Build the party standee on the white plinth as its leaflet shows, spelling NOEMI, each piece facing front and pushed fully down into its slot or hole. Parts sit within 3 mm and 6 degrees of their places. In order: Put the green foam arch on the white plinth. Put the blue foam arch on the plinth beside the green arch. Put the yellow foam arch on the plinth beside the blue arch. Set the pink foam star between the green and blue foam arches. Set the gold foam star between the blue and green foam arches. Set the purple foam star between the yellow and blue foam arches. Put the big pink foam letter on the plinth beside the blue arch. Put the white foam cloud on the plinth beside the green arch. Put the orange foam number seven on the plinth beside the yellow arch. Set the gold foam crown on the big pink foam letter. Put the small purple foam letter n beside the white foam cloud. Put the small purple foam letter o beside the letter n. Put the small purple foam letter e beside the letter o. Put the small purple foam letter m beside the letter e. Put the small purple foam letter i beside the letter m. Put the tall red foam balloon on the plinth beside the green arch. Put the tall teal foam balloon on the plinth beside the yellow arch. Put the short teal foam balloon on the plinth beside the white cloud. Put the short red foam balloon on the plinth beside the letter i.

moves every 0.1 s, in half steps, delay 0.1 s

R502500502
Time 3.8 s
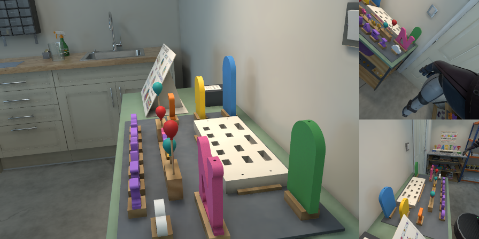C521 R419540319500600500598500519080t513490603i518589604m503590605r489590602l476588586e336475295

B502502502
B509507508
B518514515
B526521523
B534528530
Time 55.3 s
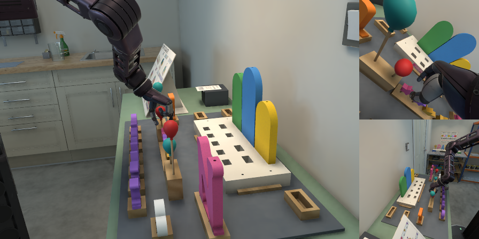C521 R484590481501600492599500514017t512519604i512560605m505537562r492534555l482533550e467504427

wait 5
R500500500
hold
hold
R498506500t500502500i500498500
R496516498t500504500i500495500
R496528500t500504500
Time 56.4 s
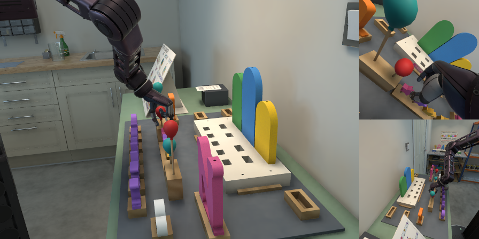C521 R484590481501600492599500514017t512519604i512560605m505537562r492534555l482533550e467505428

R496536500t500504500i500495500
R498534500t500503500i500495500
R498524500t500503500i500495500
R498514502t500503500i501495500
Rt500503500i501495500
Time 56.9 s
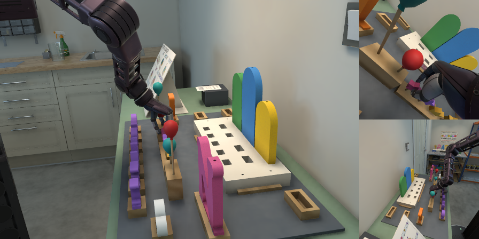C521 R484598480501600492599500514007t513525604i513552605m505537562r492534555l482533550e465509430

Rt500504500i501495500
Rt500502500
Rt500503499i500496498
Rt501508497i501492496m500500498r500500498l501500498
Rt502512496i502489495m500500497
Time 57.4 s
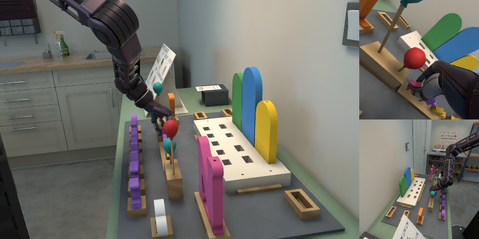C521 R484598480501600492599500514003t513526605i514548606m505537562r492534555l482533550e465509430

Rt501511496i502490496r500500498
Rt501511497m500500497r500500498l500500498
R498498500r500500498
Rm500500497r499500498l500500498
R498492500
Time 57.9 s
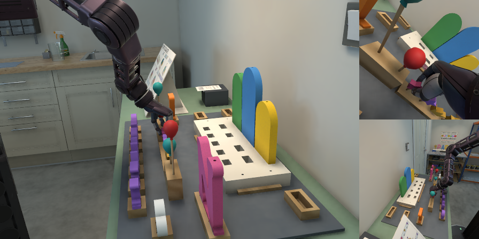C521 R484598480501600492599500514002t513527604i514547605m505537558r492534552l482533547e465509430

R498482502m500500497r500500498l500501498
R500462502e511476491
R500442502e514466482
R508424501m500500498r500501498l500501498e518454476
R524414498
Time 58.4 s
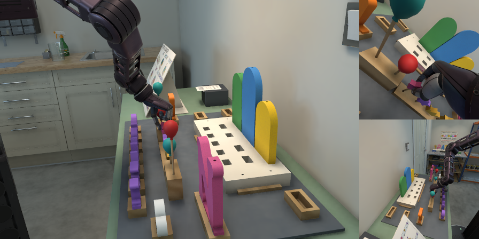C521 R484592481501600492599500514002t513527604i514547605m506537555r492534550l482534545e466505428

R548418497
R572436497
R589448505i501491497m500501499r499501499
R596446513498500500500
R593438525
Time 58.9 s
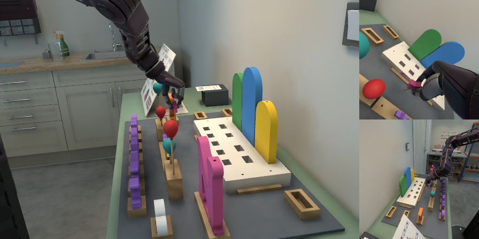C521 R497575480501600492599500514002t512527604i514547605m506537553r492535548l482535543e470494423

R588430533e522464524
R584426538e525462532
R582422538500500500500
R582424538
R584424536
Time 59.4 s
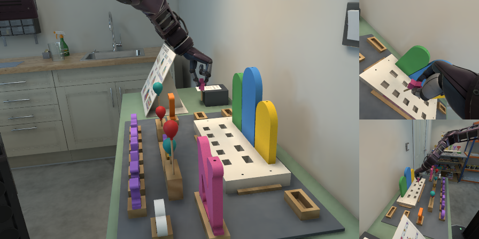C521 R519559487501600491599501514002t512528604i514548605m506538552r491536547l482535543e475486429

R584424534
R586426532
R581430528
R573440525500500500500
R558460520t503510497i502489496
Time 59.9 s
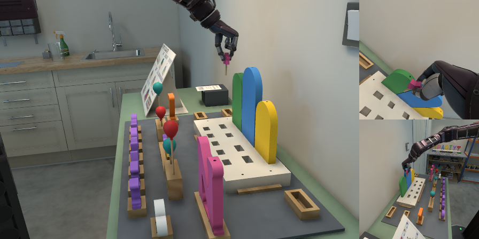C521 R538543494500600491599501514002t512528604i514548605m506538552r491536547l482535543e479480440

R540488514
R521508506
R506514501
R498510500
R496504500
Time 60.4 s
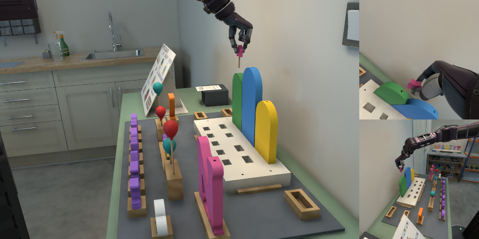C521 R549538498500600491599502514002t514528604i514547605m506538552r491536547l482535543e481480449

hold
hold
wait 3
R494498499
hold
R496498500t500511496
